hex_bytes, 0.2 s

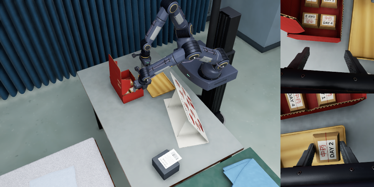R -41 1242 1454, -10 99 -4, -36 0 93, 56. L -69 1212 1225, -20 91 37, 89 1 45, 80. Base. Camera 2132, -4 72 69, 100 6 0

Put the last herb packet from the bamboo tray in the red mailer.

A7B72F80082B7FE70FA367FF7FB804800800800467800800800
